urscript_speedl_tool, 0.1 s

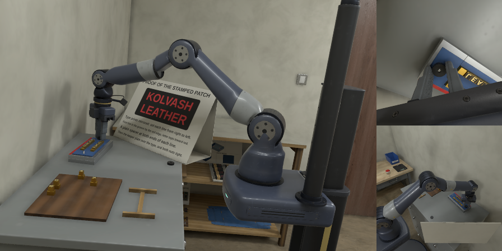R -302 385 1270, -1 100 0, 72 0 -69, 25. Base. Camera 1379, 3 23 97, 99 -11 0

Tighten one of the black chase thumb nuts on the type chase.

speedl(in_tool([0.004, -0.001, 0.002, 0.04, 0.01, 2.14]), a=5)
rq_move(221)
set_base([0.000, 0.000, 0.00])
